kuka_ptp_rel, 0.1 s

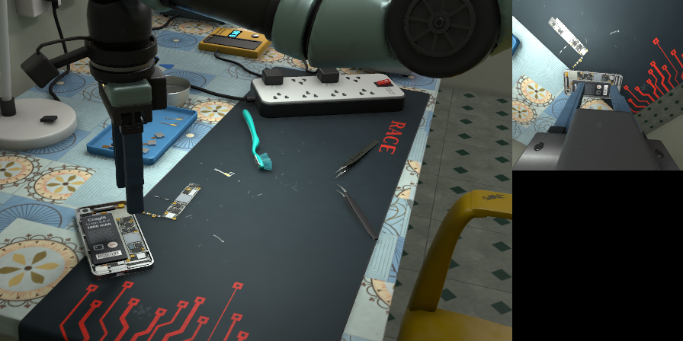R joints -10 48 22 51 -16 -96 133, 599 -4 74, 0 0 -100, -63 77 0, 45. Torso joints 623. Camera 290 555 467, 24 -83 -50, -95 -31 5

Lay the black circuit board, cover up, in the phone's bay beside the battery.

PTP_REL {A1 -0.03, A2 0.01, A3 -0.01, A4 0.12, A5 -0.01, A6 -0.13, A7 0.00}
